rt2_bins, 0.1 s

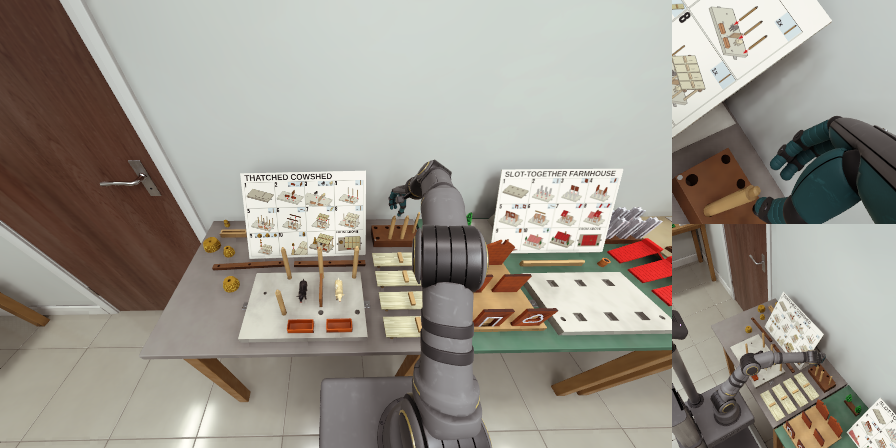R 621 -58 171, 0 0 -100, 97 26 0, 26, tips 12 20 104, 20 59 105, 5 59 106. Base. Camera 23 157 662, 74 -2 -68, -2 -100 0

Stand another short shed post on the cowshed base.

0 128 128 118 128 128 128 173 128 128 128 128 128 128 128 128 128 128 128 128
